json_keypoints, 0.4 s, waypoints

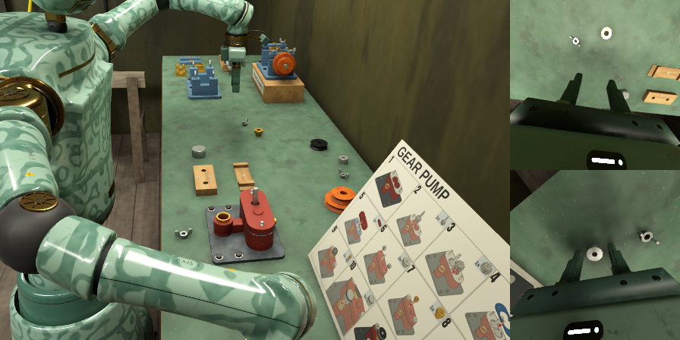R 496 -597 16, -1 -1 -100, -99 14 0, 46. L 466 332 162, -1 0 -100, 4 -100 0, 46. Base. Camera 438 -941 607, 7 86 -50, 100 -5 4
{"right": {"points": [496.7, -595.0, 136.2, 528.6, -601.2, 16.1, 463.4, -591.9, 16.4]}, "left": {"points": [467.5, 332.1, 282.5, 467.5, 299.0, 162.5, 465.1, 365.1, 162.5]}, "base": [0.0, 0.0, 0.000]}

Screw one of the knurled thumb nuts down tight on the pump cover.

{"right": {"points": [496.8, -594.8, 136.5, 508.9, -598.2, 16.5, 483.3, -594.6, 16.6]}, "left": {"points": [467.6, 332.1, 282.4, 467.6, 299.0, 162.4, 465.1, 365.1, 162.4]}, "base": [0.1, 0.1, 0.000]}
